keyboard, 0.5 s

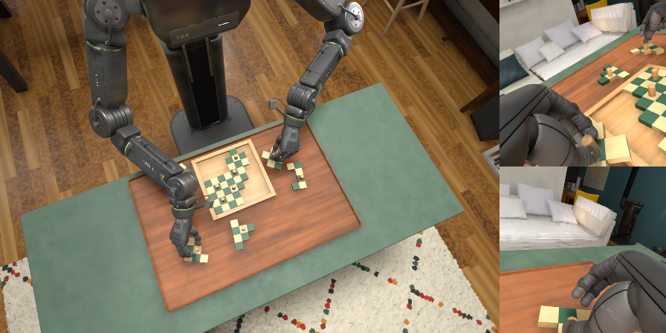R -137 952 79, 33 86 -39, -45 -22 -87, 22, tips 12 22 105, 20 57 105, 6 57 105, -8 34 56, -18 32 50. L 104 921 367, -38 91 -16, -10 13 99, 6, tips 13 -29 105, 21 -47 105, 5 -48 106, -8 -34 53, -18 -33 48. Base. Camera 1008, 3 94 33, 100 -3 0

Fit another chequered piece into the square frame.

R> x1 L> a39 s51 e25 l2 x6
